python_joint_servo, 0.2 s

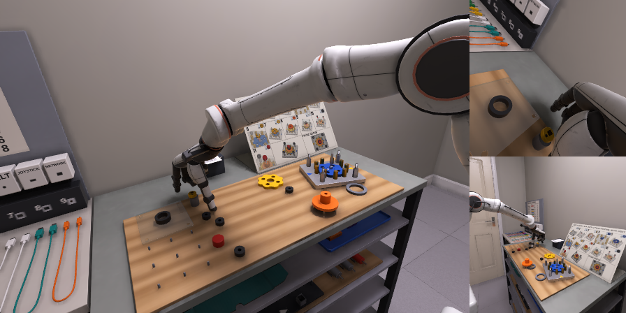R joints -7 27 86 -4 33 -13, 779 123 838, 2 2 -100, 99 16 2, 99, tips 22 -16 175, 22 148 176, 9 61 105, -14 57 94, -30 55 84. Torso joints 332. Base. Camera 187 414 1257, 71 -56 -42, -65 -76 -8
arm.servo_j([-0.127, 0.469, 1.501, -0.078, 0.581, -0.229])
arm.gripper.move(0.099)
arm.move_thumb(0.022, -0.016, 0.175)
arm.move_index(0.022, 0.148, 0.176)
arm.move_middle(0.009, 0.061, 0.105)
arm.move_ring(-0.014, 0.057, 0.094)
arm.move_little(-0.030, 0.055, 0.084)
torso.move(0.332)
base.move(0.000, 0.000, 0.000)

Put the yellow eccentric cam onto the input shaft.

arm.servo_j([-0.141, 0.459, 1.508, -0.186, 0.580, -0.031])
arm.gripper.move(0.080)
arm.move_thumb(0.022, -0.003, 0.176)
arm.move_index(0.022, 0.131, 0.178)
arm.move_middle(0.009, 0.062, 0.105)
arm.move_little(-0.030, 0.056, 0.083)
